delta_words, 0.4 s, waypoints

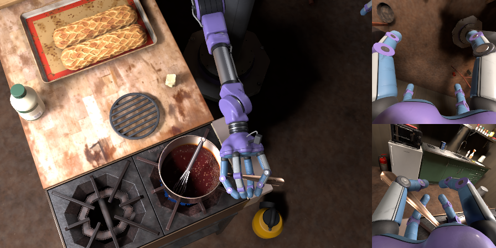R 216 1327 287, 11 18 -98, -90 44 -2, 43, tips 0 -32 179, 30 0 179, 0 31 179, -31 0 179. L 741 1251 899, 0 100 0, -99 0 -10, 195, tips 0 110 179, 110 0 179, 0 -110 179, -110 0 179. Camera 1494, 2 93 36, 100 -2 0

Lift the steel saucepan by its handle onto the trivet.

R left 3 down 3 away 1 tipleft 2 close 17t500509500i491500499m500491499r509500499 L right 0
